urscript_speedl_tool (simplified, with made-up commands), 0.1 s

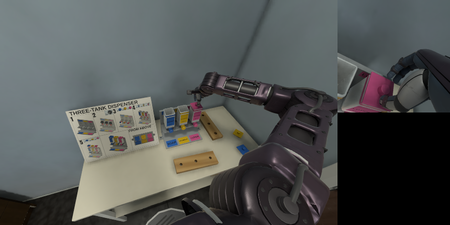R 152 417 494, 4 100 2, 0 -2 100, 30, tips 12 18 104, 20 60 106, 6 61 106, -8 35 53, -18 32 48. Base. Head -36 45. Camera 679, 0 71 70, 100 0 0

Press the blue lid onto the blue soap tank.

speedl(in_tool([-0.047, -0.026, -0.080, -0.01, -0.07, 0.28]), a=5)
rq_move(163)
set_thumb([0.000, 0.000, 0.000])
set_index([0.000, 0.000, 0.000])
set_middle([0.000, 0.000, 0.000])
set_ring([0.000, 0.000, 0.000])
set_little([0.000, 0.000, 0.000])
set_base([0.000, 0.000, 0.00])
set_head([0.00, 0.00])
